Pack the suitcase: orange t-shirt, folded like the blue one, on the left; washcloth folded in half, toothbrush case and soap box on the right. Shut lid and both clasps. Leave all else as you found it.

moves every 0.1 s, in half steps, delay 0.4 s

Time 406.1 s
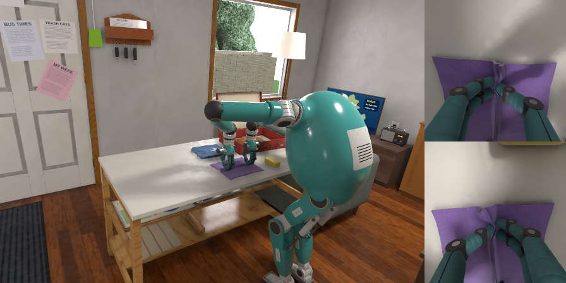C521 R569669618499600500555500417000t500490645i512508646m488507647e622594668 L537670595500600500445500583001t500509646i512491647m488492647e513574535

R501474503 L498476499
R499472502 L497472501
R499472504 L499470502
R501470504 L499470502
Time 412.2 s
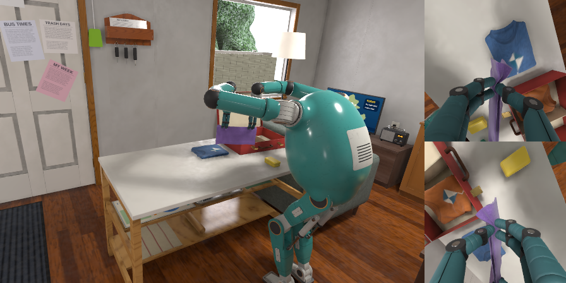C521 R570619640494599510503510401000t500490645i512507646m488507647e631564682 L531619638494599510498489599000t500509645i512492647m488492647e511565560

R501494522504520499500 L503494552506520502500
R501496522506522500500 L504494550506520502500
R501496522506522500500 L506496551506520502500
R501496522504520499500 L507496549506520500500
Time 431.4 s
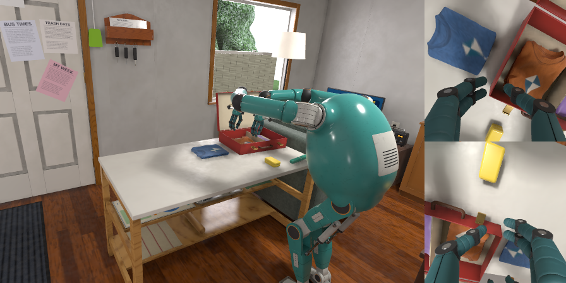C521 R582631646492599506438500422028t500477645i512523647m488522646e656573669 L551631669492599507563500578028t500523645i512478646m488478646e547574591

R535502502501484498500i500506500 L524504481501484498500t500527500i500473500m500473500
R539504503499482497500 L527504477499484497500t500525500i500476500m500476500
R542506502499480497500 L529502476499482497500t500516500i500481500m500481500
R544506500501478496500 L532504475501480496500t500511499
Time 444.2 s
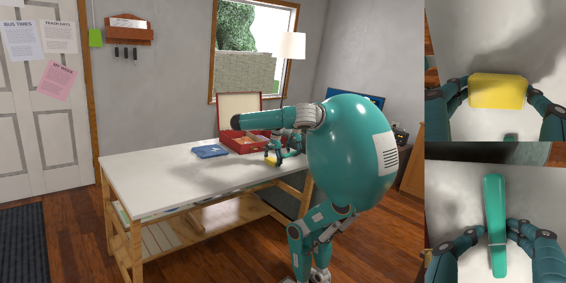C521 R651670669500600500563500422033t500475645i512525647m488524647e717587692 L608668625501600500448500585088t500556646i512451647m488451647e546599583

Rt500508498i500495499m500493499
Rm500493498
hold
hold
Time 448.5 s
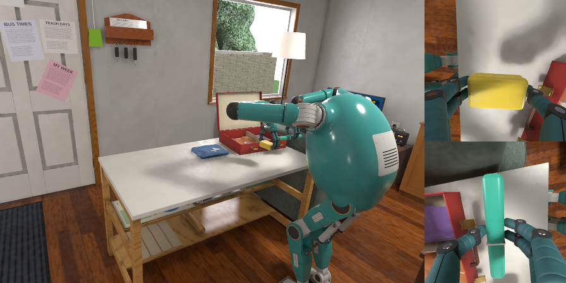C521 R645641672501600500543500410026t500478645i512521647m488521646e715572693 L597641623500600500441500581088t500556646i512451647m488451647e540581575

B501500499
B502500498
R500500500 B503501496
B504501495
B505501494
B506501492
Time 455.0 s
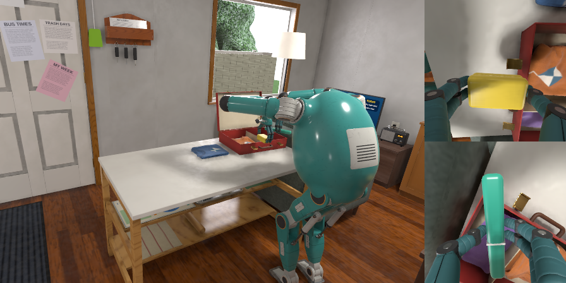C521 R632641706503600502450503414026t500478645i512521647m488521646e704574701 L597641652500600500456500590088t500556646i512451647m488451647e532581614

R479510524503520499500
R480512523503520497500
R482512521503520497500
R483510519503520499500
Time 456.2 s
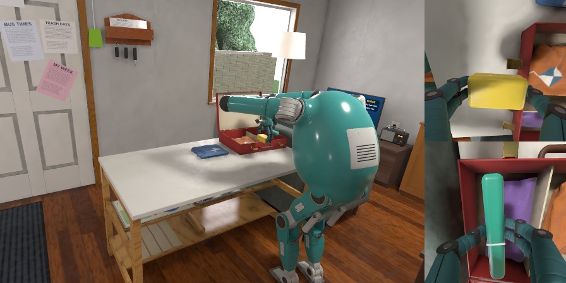C521 R620648721509600505416510447026t500478645i512521647m488521646e685579697 L597641652500600500456500590088t500556646i512451647m488451647e532581614

R500500500
hold
hold
R500504500498500499500
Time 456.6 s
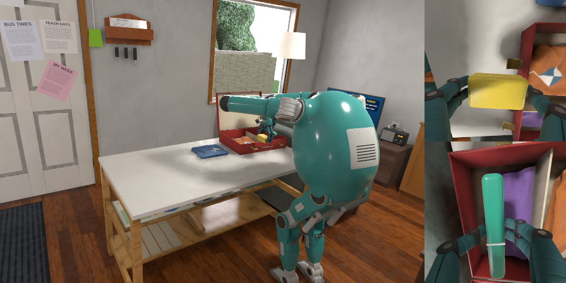C521 R618649723509599505412510453026t500478645i512521647m488521646e683580696 L597641652500600500456500590088t500556646i512451647m488451647e532581614

R500510500
R500512500
R500510500
R500510500
R500512500
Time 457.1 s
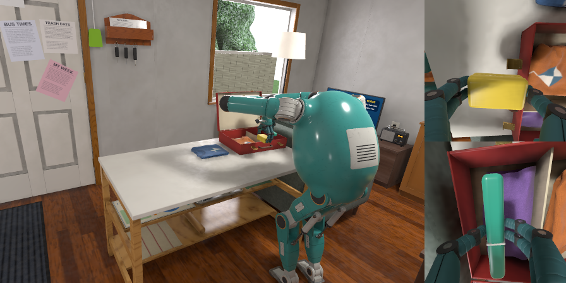C521 R618650723509599505412510453026t500478645i512521647m488521646e682581696 L597641652500600500456500590088t500556645i512451646m488451647e532581614

R500512500
R500510500
R500510500
R500512500
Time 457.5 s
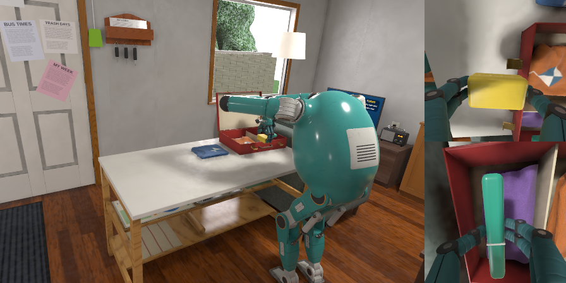C521 R618652723509599505412510453026t500478645i512521647m488521646e682582696 L597641652500600500456500590088t500556645i512451646m488451647e532581614

R500512500
R500510500
R500510500
R500512500e496498499
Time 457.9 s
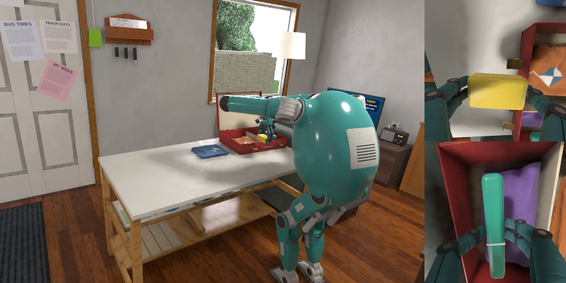C521 R618655723509599505412510453026t500478645i512521647m488521646e682584696 L597641652500600500456500590088t500556645i512451646m488451647e532581614

R500512500
R500508500
R501510498
R500510500
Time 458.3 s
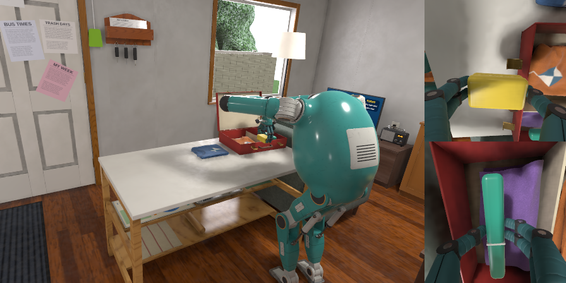C521 R618657723509599505412510453026t500478645i512521647m488521646e681585695 L597641652500600500456500590088t500556645i512451646m488451647e532581614

R500512500
R500512500
R500510500
R500510500
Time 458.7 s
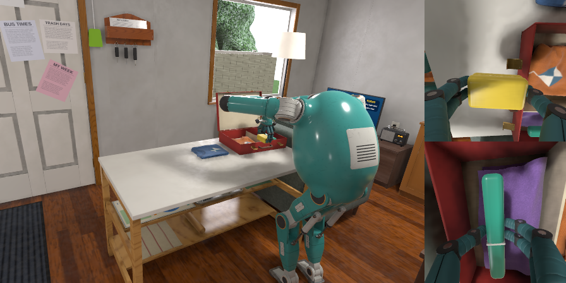C521 R618660723509599505412510453026t500478645i512521647m488521646e681585695 L597641652500600500456500590088t500556645i512451646m488451647e532581614

R500510500
R500512500
R500512500
R500510500
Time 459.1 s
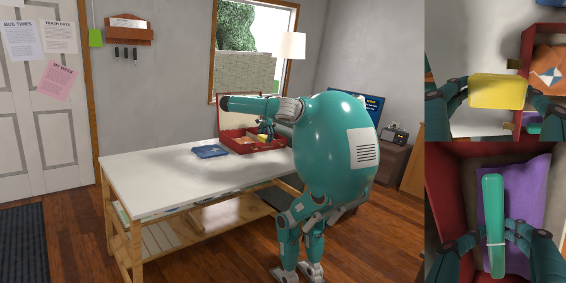C521 R618662723509599505412510453026t500478645i512521647m488521646e681587695 L597641652500600500456500590088t500556645i512451646m488451647e532581614

R500510500
R500512500
R500512500498502499500
R500500500500500500500
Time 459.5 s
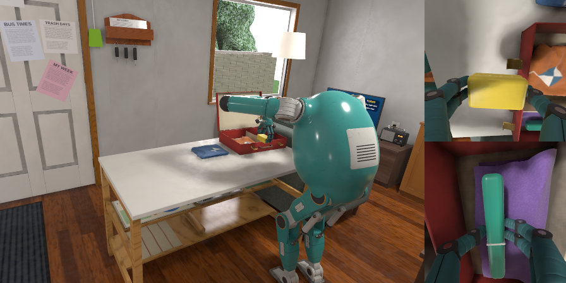C521 R618665723509599505412510453026t500478645i512521647m488521646e680588694 L597641652500600500456500590088t500556645i512451646m488451647e532581614

hold
R500500500500500500500
hold
hold
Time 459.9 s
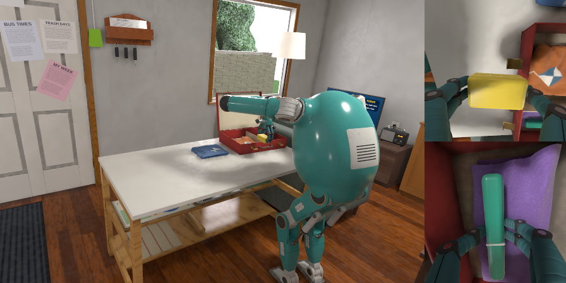C521 R618666723509599504412510454026t500478645i512521646m488521646e679590694 L597641652500600500456500590088t500556645i512451646m488451647e532581614

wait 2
Ri500494499m500494499
Rt500506498i500496499m500496499
Rt500500499i500501500m500501500
Rt500495500i500505500m500505500
Rt500494500i500506500m500506500
Rt500494500i500506500m500506500
Rt500497500m500505501
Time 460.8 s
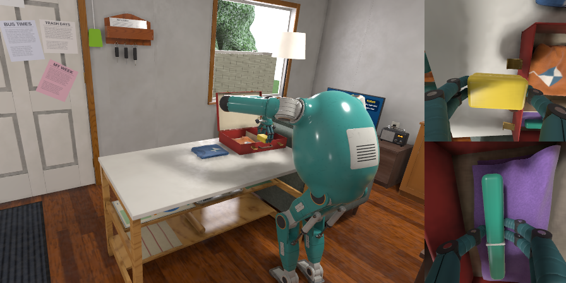C521 R618666723509599504412510453026t500478646i512521647m488521646e680589694 L597641652500600500456500590088t500556645i512451646m488451647e532581614

Ri500503500m500504501
Rt500501500i500503500
Ri500502500
hold
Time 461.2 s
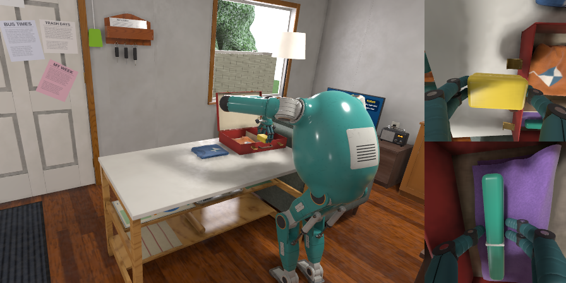C521 R618666723509599504412510453036t500472645i512526646m488525646e680589694 L597641652500600500456500590088t500556645i512451646m488451647e532581614

hold
R500498500
hold
R500496500i500500501
R498490499i500499500
R498484499m500501500
R500478500m500499500
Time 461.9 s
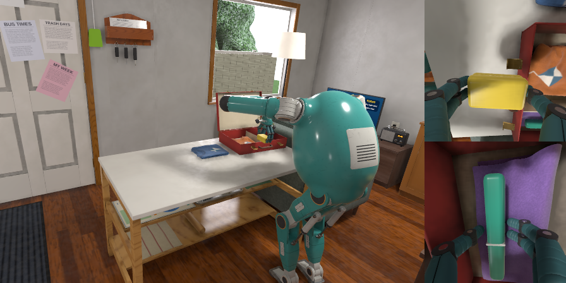C521 R618666723509599504412510453039t500472645i512528646m488528647e680589694 L597641652500600500456500590088t500556645i512451646m488451647e532581614

R500474500i500499500
R500472500m500498500
R500472500
R500470500
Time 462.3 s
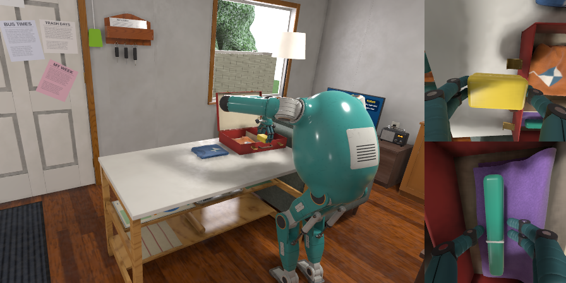C521 R618664723509599505412510453039t500472645i512528647m488529647e680588694 L597641652500600500456500590088t500556645i512451646m488451647e532581614

R500466500
R502462501
R502460501
R500458500
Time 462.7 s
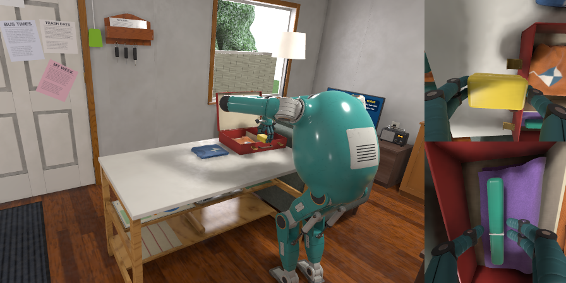C521 R618658723509599505412510453038t500472645i512527646m488527647e681585695 L597641652500600500456500590088t500556645i512451646m488451647e532581614

R500458500
R499472502
R502490501
hold
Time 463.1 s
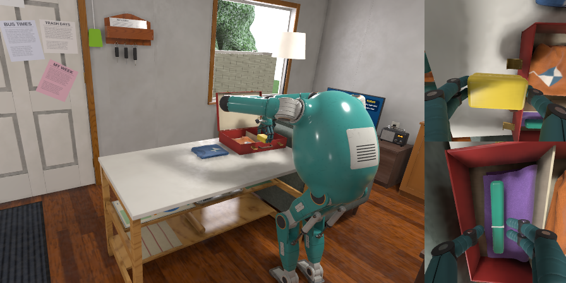C521 R618650723509599505412510453038t500472645i512527646m488527647e682581696 L597641652500600500456500590088t500556645i512451646m488451647e532581614

R500500500
Rt500502500i500498500m500497500
R503498503499502502500t500505500i500495500m500494500 L499498502
R509496505499504504500 L499498504
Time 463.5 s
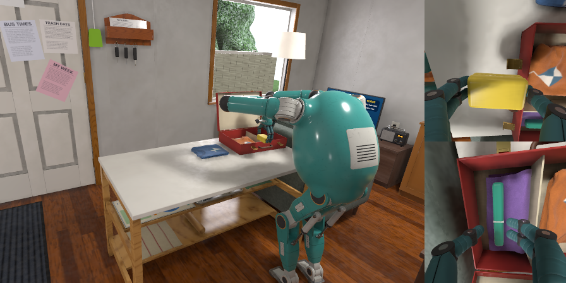C521 R618644723509599505412510453038t500472645i512527646m488527647e683578696 L597641652500600500456500590088t500556645i512451646m488451647e532581614

R514494509497508508500t500505500i500495500m500494500e525490508 L500496506
R515490512497508509500t500505500i500495500m500494500 L499496508
R516488514497508509500t500505500i500495500m500494500 L499496510
R519490513497510509500t500505500i500495500m500494500 L499498510
R518490515498510512500t500505500i500495500m500494500 L500498513
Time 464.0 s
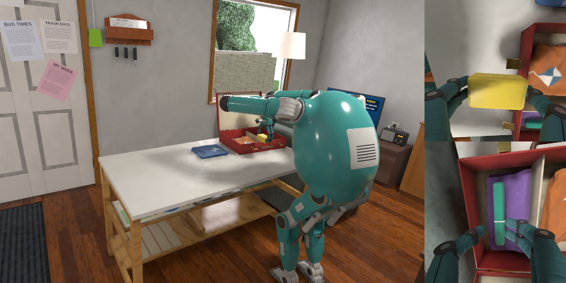C521 R619643723508600504411509454030t500476645i512523646m488523647e684578697 L596641652500600500456500590088t500556645i512451646m488451647e532581614

R518488517497510514500t500505500i500495500m500494499 L500496513
R519488519495512513500t500505500i500495500m500494499 L499496515
R520486522495514513500t500505500i500495500m500494500 L501498515
R520486522495514513500t500505500i500495500 L501498515
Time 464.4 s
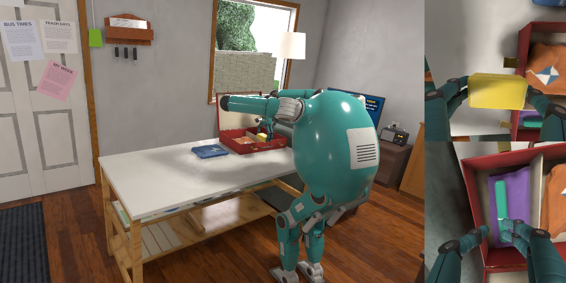C521 R623641726501600501408501461018t500482645i512518646m488516647e691576699 L596640654500600500456501590088t500556645i512451646m488451647e532581615

R520486522497512516500t500505500i500495500m500495500 L500498517
R518486523496514518500t500505500i500495500 L502498520
R517484525494514517500t500504500i500495500 L501498522
R516484527495514515500t500502499i500498499m500498499 L501498522
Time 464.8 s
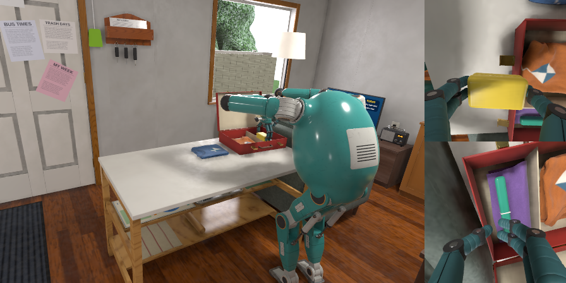C521 R626638730491600499405491469006t500487645i512512647m488509646e700576700 L596640657500600499456501590088t500556645i512451646m488451647e533581617

R516486527496516518500t500505498i500496498m500495498 L502498524
R516484529496516518500t500507497i500495498m500493498 L504498525
R516484529496516518500m500494498 L504498525
R512484527496516518500t500501499i500499500m500498499 L502500526
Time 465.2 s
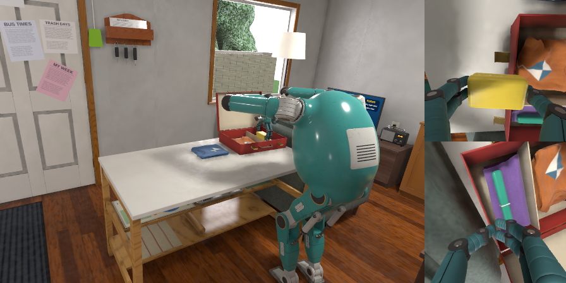C521 R630635735478598497405478480000t500493645i512507647m488505647e708577701 L596639662500600499456501590088t500556645i512451646m488451647e535581619

R510486527495516520500 L503500528
R509484529495518520500 L503498528
R507484528495518520500 L505498529
R504484525494516519500 L505500529
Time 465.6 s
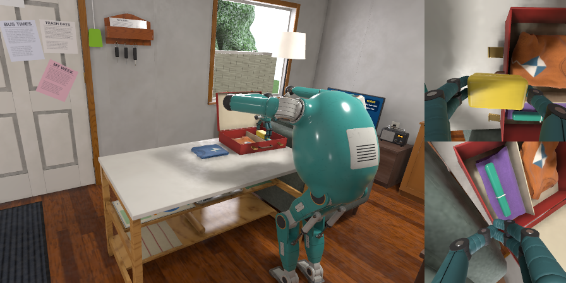C521 R633631741465594498407465492000t500495645i512504646m488503646e715578701 L597639667500600499456501590088t500556645i512451646m488451647e537581622

R504484525494516519500t500502500m500498500 L504500531
R502486526496516518500e516502497 L506502532502498501500
R501486528496516518500 L505502534
R498484529496516518500m500498499 L507504534
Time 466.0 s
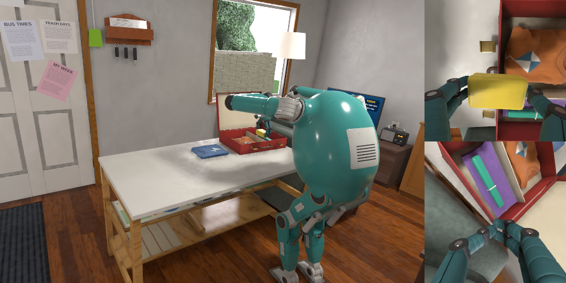C521 R635628747452588500413452505000t500494645i512504646m488503646e721580700 L598639673500600499456501590088t500556645i512451646m488451647e540582626

R496486530495518520500t500503499 L507504534
R493486532495516520500 L509504535
R492486535496516518500 L511506536500498500500
R490486535496516518500t500502499 L509508537
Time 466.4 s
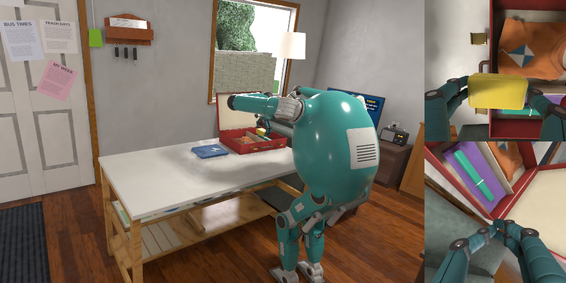C521 R635624753440580503421441517000t500494645i512504646m488503647e723581700 L599639680500600500455500589088t500556645i512451646m488451647e544582630

R490490535496516518500 L509508537
R490488537497514516500 L511506536502500501500
R488488534497514516500 L511506536
R485488533497514516500 L511506536
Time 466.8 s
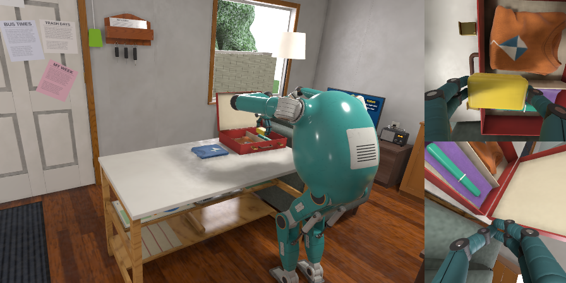C521 R634620761430571508433431529000t500495645i512505646m488504646e723584700 L601641688500600499455501589088t500556645i512451646m488451647e549583635

R485490533495514513500 L511508536502498501500
R485488533497512514500 L510508533
R485490531497512514500 L509506530
R486492529498512512500 L509506530
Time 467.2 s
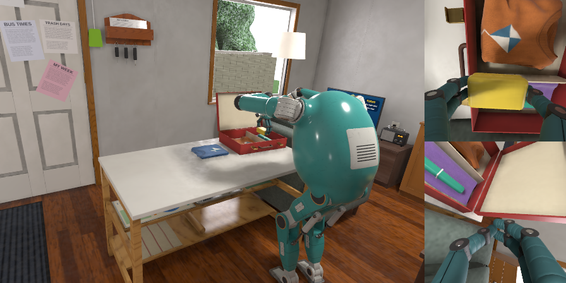C521 R631617768423562514446425538000t500495645i512505646m488503646e720586700 L603642696500600500454500589088t500556645i512451646m488451647e555584639

R485492526499510510500 L509506529
R487492525497510509500 L508506526
R488492523497508509500 L507506523500498500500
R487494521499508508500 L507506522
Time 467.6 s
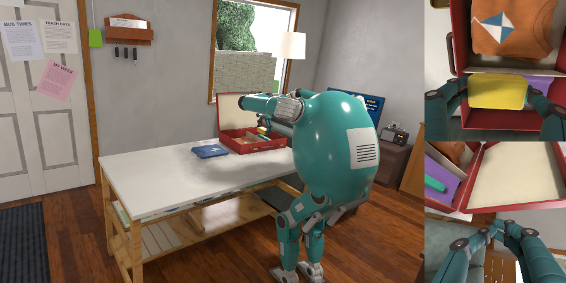C521 R628615776418554520459421545000t500495645i512505646m488503646e714588700 L605644704500600500453500589088t500556645i512451646m488451647e561584643

R488496517499508508500 L506504519
R494498511 L504502512
hold
hold
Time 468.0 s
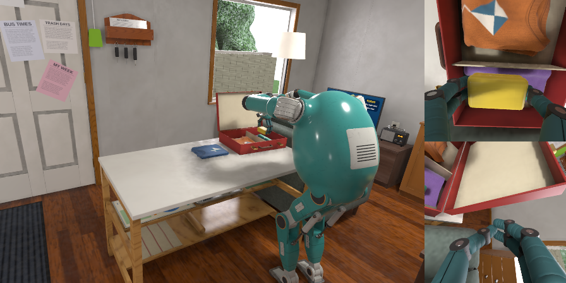C521 R624613781416548525468419549000t500495645i512505646m488503646e707588700 L607646709500600500453500588088t500556645i512451646m488451647e567585646

hold
hold
L500502500
L500508500
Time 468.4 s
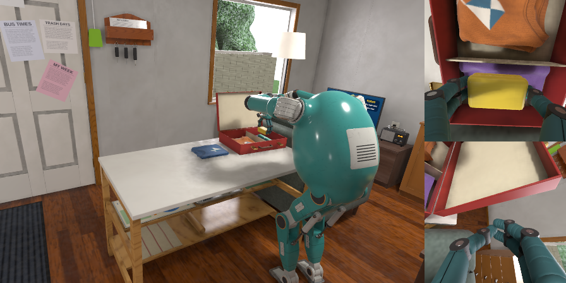C521 R623612784415545527473418550000t500495645i512505646m488503646e704588700 L608647712500600500453500588088t500556645i512451646m488451647e570585648

L500510500
L500510500
L500510500
L500512500
L500512500
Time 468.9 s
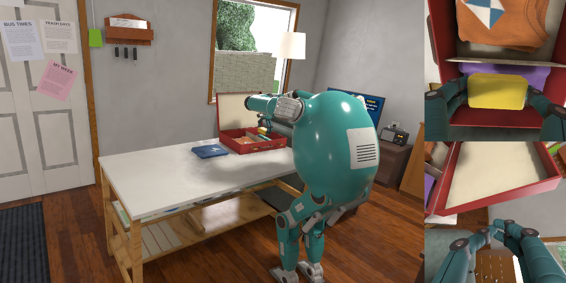C521 R623612784415545527473418550000t500495645i512505646m488503646e704588700 L608648712500600500453500588088t500556645i512451646m488451647e570585648

L500512500
L500510500
L500510500
L500510500
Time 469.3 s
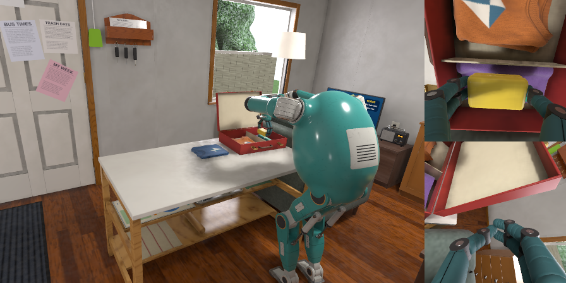C521 R623612784415545527473418550000t500495645i512505646m488503646e704588700 L608650712500600500453500588088t500556645i512451646m488451647e570587648

L500510500
L500510500
L500510500
L500512500
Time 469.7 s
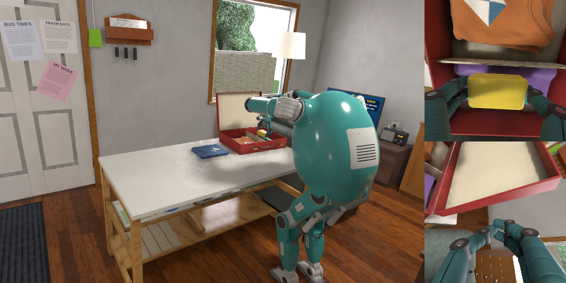C521 R623612784415545527473418550000t500495645i512505646m488503646e704588700 L608653712500600500453500588088t500556645i512451646m488451647e571588648

L502512501
L502510501
L500510500
L498510499
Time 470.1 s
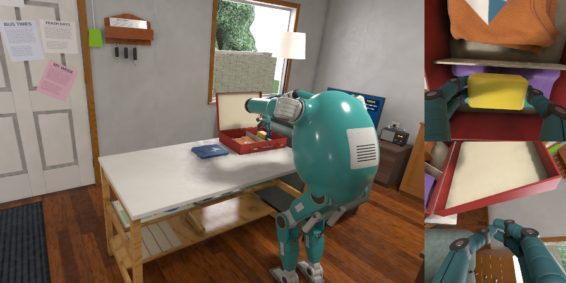C521 R623612784415545527473418550000t500495645i512505646m488503646e704588700 L608655712500600500453500588088t500556645i512451646m488451647e571589647

L500510500
L500510500
L500510500
L500510500
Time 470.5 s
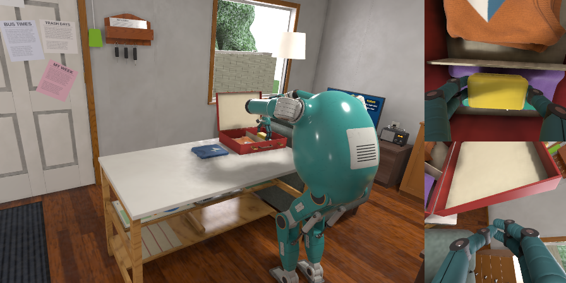C521 R623612784415545527473418550000t500495645i512505646m488503646e704588700 L608658712500600500453500588088t500556645i512451646m488451647e572590647

L500510500
L500512500
L500512500
L501510498
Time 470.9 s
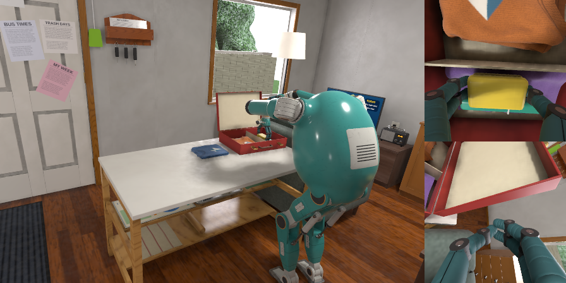C521 R623612784415545527473418550000t500495645i512505646m488503646e704588700 L608660712500600500453500588088t500556645i512451646m488451647e572592647

L503510499
L502512501
L500512500
L498510499
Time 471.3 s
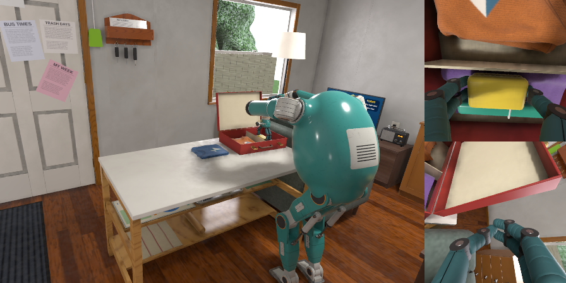C521 R623612784415545527473418550000t500495645i512505646m488503646e704588700 L608663712500600500453500588088t500556645i512451646m488451647e573593647

L499508502
hold
L500498500
hold
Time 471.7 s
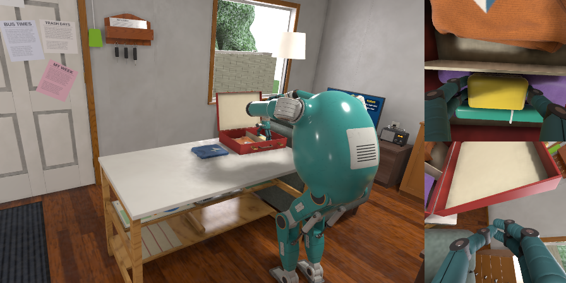C521 R623612784415545527473418550000t500495645i512505646m488503646e704588700 L608665712500600500453500588088t500556645i512451646m488451647e573594647

hold
hold
hold
hold
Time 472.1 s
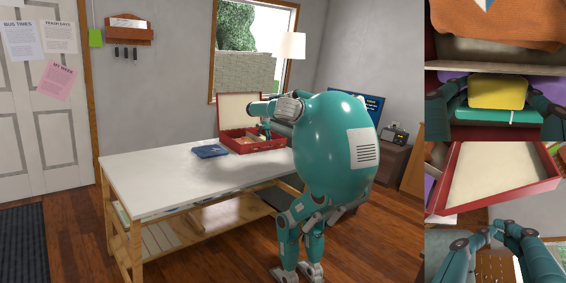C521 R623612784415545527473418550000t500495645i512505646m488503646e704588700 L608665712500600500453500588088t500556645i512451646m488451646e574595647

Lt500489501i500509500m500509500
Lt500498500i500502500m500502500
Lt500501500i500499500m500499500
Lt500502500i500497500m500497500
Lt500503500i500496500m500496500
Lt500505500i500492500m500493500
Lm500493500
Lt500501500
Lt500499500
